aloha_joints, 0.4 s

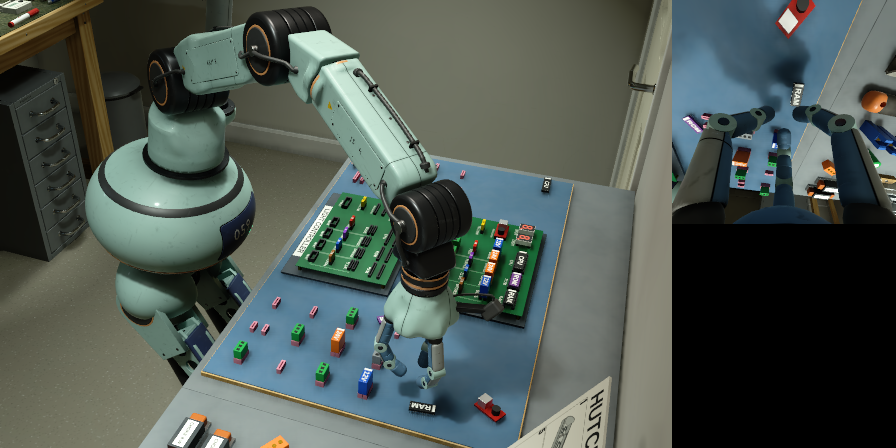R joints 36 51 55 5 68 69, 520 -383 932, 0 1 -100, -28 -96 -1, 24, tips 0 -21 147, 17 10 147, -17 10 146. Torso joints 269. Base. Camera 677 -1129 1684, -29 78 -56, 94 35 1
[0.625, 0.887, 0.965, 0.094, 1.182, 1.196, 0.17, 0.000, -0.021, 0.147, 0.017, 0.010, 0.147, -0.017, 0.010, 0.146, 0.269, 0.000, 0.000, 0.000]

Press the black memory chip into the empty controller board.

[0.631, 0.986, 0.855, 0.087, 1.186, 1.312, 0.20, 0.000, -0.022, 0.147, 0.019, 0.011, 0.147, -0.019, 0.011, 0.146, 0.269, 0.000, 0.000, 0.000]
